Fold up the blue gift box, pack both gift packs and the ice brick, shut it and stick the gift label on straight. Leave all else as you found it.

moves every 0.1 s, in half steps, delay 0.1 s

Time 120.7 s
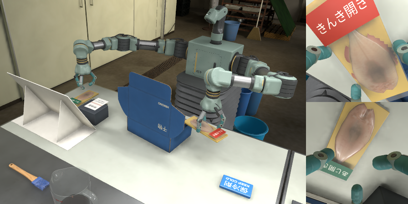C529 R402677607500600500586500448057t500455646i528516633m472516634e456622653 L565669506500600500425500434093t500565647i542474647m459474647e638614499

Rt500504497i495497500m504498500 L366484570500486502500i501508499m503513498
Rt500504496m504497500 L366484570500486502500
Rt500506493i496497500m504497500 L366484570500486502500i502509499m503512498
Rt500508490i495497500m505497500 L366488568500486502500
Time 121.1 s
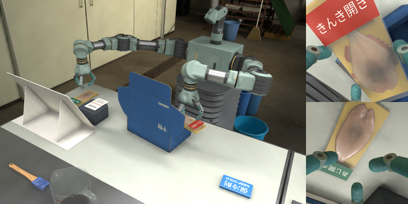C529 R402678607500600500586500448046t500461642i523513633m476514633e456622653 L541667517500600500431500428093t500565646i542474647m459474647e613612501

Rm505498500 L370500567500486502500
Rt500504496i495498500m505498500 L392540556500490502500
Rt500504499i495497500m505497500 L418582544500494502500
Ri495497500m504497500 L454620525
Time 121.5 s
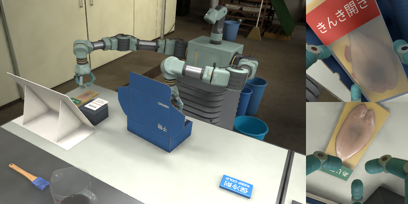C529 R402678607500600500586500448032t500469633i518510633m482511633e456622653 L520669528500600500436500423093t500565646i543475647m460474646e590612510

Rt500503500i495497500m505497500 L480632511500498502500
Rt500506500i495497500m505497500 L497606504
Rt500507500i495497500m505497500 L504568501
Rt500507500i495497500m505497500 L504536501
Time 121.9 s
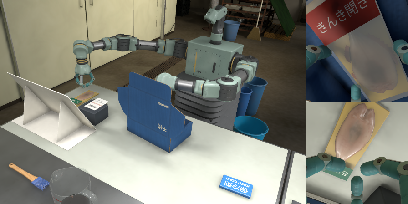C529 R402677606500600500586500449019t500475633i512507633m487507633e456622653 L516690530500600500437500422093t500565646i543475647m460474646e584626512

Rt500506500i495497500m505497500 L504524501
Rt500506500i495497500m505497500 L504516501
Rt500506499i495497499m505497499
Rt500506499m504498499
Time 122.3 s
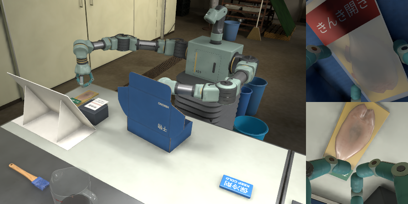C529 R402677607500600500586500448006t500483633i506503634m493504633e456622653 L516694530500600500437500422093t500565646i543475647m460474646e584630512

Rt500505500i497499499 L502496500
Rt500505500
Rt500505500
Rt500505500
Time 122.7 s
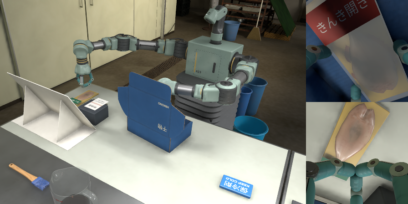C529 R402677607500600500586500448001t500489633i506502634m493503634e456622653 L516694530500600500437500422093t500565646i543475647m460474646e584630512

Rt500505500
Rt500501499i497499498
R506494501t500503498i494497496m506497496
hold
Rt500503498
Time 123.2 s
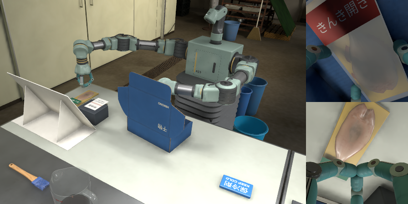C529 R402677607500600500586500449000t500491633i506503634m493504634e456622653 L516694530500600500437500422093t500565646i543475647m460474646e584630512

R504496501
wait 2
R504498501t500498502i499500500m501500500 Lt499492501i501503500m502505500
R504500501t500478511i521513512m482511510 Lt500499500i500500501m500500501
Rt500455515i545526514m458524514 Lt500501500i501499500m498499500
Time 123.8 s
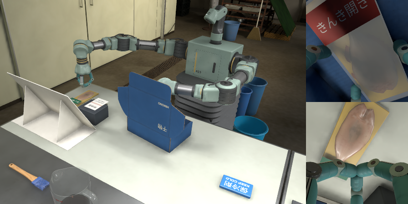C529 R402677607500600500586500448000t500491633i506503635m493503634e456622653 L516694530500600500437500422093t500565646i543475647m460474646e584630512

R504500501t500443510i555532509m450529510 Lt500503500i503499500m497500500
R504500501t500457502m462522502 Lt500503500i504499500m496500500
R504500501t500476498m477514498 Lt500505500i512495500m488496500
R504500501 Lt500511499i519491499m477490499
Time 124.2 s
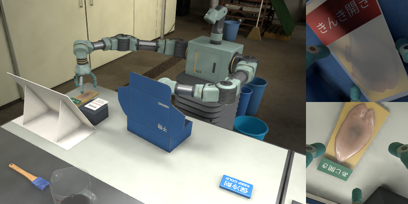C529 R402678607500600500586500448114t500434649i558533649m446531648e456622653 L516694530500600500437500422100t500570646i545473647m457472647e584630512

R504500501 L504490501t500509500i516492499m481491499
R504500501t500498499 L504450501t500503500i509495499m490495499e496480501
R504500501t500499500 L506404499t500496501
R504500503t500501500 L516370490t500495501
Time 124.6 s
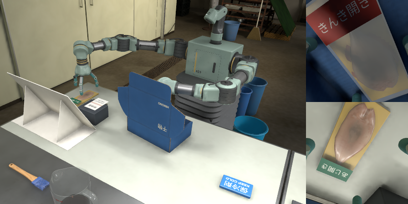C529 R402679606500600500586500449133t500425647i565537647m436537647e456622653 L516692530500600500437500422134t500579646i563464646m437463646e584629512

Rt500501500 L534368477500498500500t500496500
R504500503 L562390455500496500500
R504500501 L587420435500494500500
R504500499 L606448419502494500500
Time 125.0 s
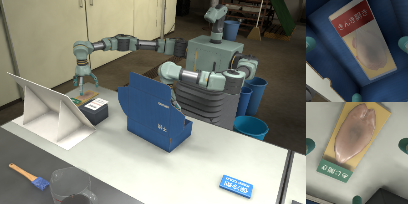C529 R402679607500600500586500448133t500425646i565537647m436537647e456622653 L520672527499600499438499422131t500574646i563464646m437463646e589616509

R506500499 L613462412502492500500
R504500501 L617470411500492498500
R504500503 L615474411500492498500
R502500502 L612480408500494498500
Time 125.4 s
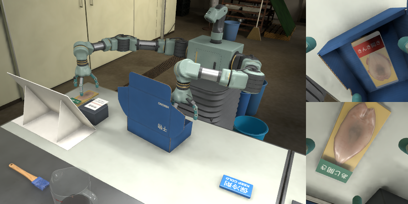C529 R402680606500600500586500449133t500425646i565537647m436537647e456623653 L538664512499600500441500419131t500573646i563464646m437463646e608611502

R504500501 L609486402500492500500
R504500501 L600496392500492500500
R504500501 L593506385500492500500
R504500501 L584516379500492500500
